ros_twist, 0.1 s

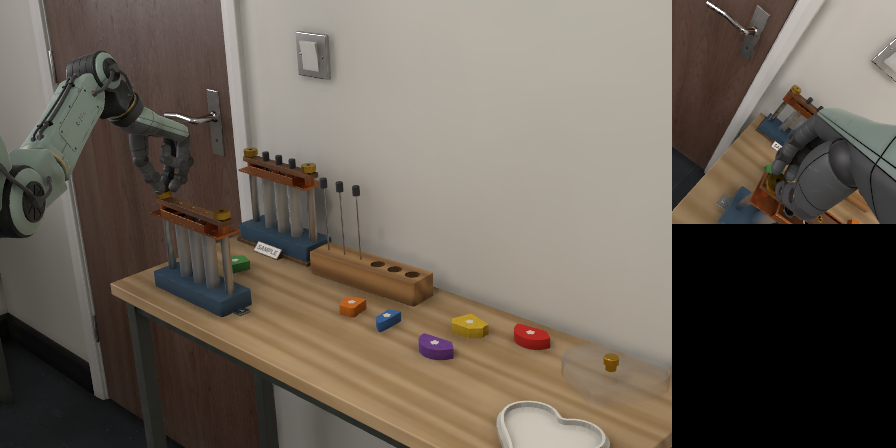R 595 407 200, 0 1 -100, 98 18 0, 5, tips 13 46 145, 30 67 148, 7 72 149, -14 51 67. Base. Camera -97 -1155 749, 53 77 -36, 81 -58 -5

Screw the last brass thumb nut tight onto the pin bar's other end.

twist: {linear: {x: -0.004, y: 0.004, z: -0.001}, angular: {x: 0.00, y: 0.02, z: -1.38}}
gripper: {position: 0.000}
thumb: {thumb_x: 0.000, thumb_y: 0.000, thumb_z: 0.000}
index: {index_x: 0.000, index_y: 0.000, index_z: 0.000}
middle: {middle_x: 0.000, middle_y: 0.000, middle_z: 0.000}
ring: {ring_x: 0.000, ring_y: 0.000, ring_z: 0.000}
cmd_vel: {linear: {x: 0.000, y: 0.000}, angular: {z: 0.00}}
